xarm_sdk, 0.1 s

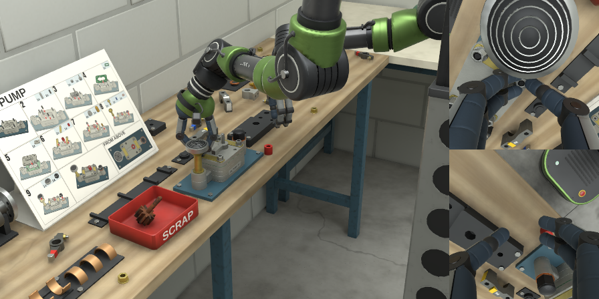R 386 -195 880, 0 0 -100, -74 67 0, 36, tips 0 -27 145, 12 26 147, -12 26 147. L 476 53 882, 0 -1 -100, 86 50 0, 1, tips 0 10 146, 12 -9 147, -12 -9 147. Base. Camera -285 1150 1578, 47 -75 -47, -86 -52 -3
right.set_servo_cartesian([385.6, -194.8, 879.6, -180.0, 0.2, -132.2])
right.set_gripper_position(241)
right.move_thumb(0.0, -27.0, 145.4)
right.move_index(11.5, 25.8, 146.5)
right.move_middle(-11.5, 26.1, 146.6)
left.set_servo_cartesian([475.6, 53.3, 882.0, -179.8, 0.4, 120.3])
left.set_gripper_position(10)
left.move_thumb(0.0, 9.6, 146.2)
left.move_index(11.5, -8.9, 146.5)
left.move_middle(-11.5, -8.9, 146.9)
base.move(0.0, 0.0, 0.0)

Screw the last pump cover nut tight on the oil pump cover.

right.set_servo_cartesian([385.6, -194.9, 879.6, -180.0, 0.2, -132.2])
right.move_thumb(0.0, -27.0, 145.3)
right.move_index(11.5, 26.3, 146.5)
right.move_middle(-11.5, 26.2, 146.5)
left.set_servo_cartesian([474.8, 53.5, 881.5, -179.8, 0.4, 117.8])
left.set_gripper_position(0)
left.move_thumb(0.0, -7.5, 137.6)
left.move_index(11.5, 3.1, 141.2)
left.move_middle(-11.5, 1.4, 142.6)
